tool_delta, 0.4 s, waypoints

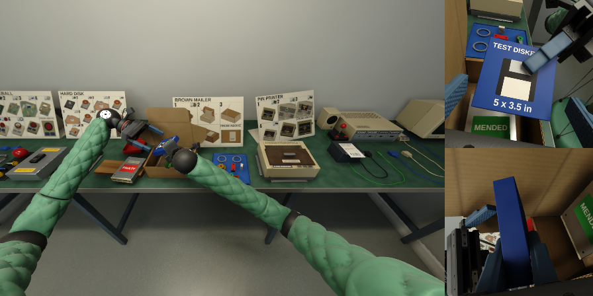R -244 449 533, -57 33 75, 42 90 -8, 22. L -307 432 559, 88 45 -16, -18 0 -98, 110. Base. Head 0 40. Camera 626, 0 65 76, 100 0 0

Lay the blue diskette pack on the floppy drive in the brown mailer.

R501500500500500500496 L500498545500500501500 B500501500
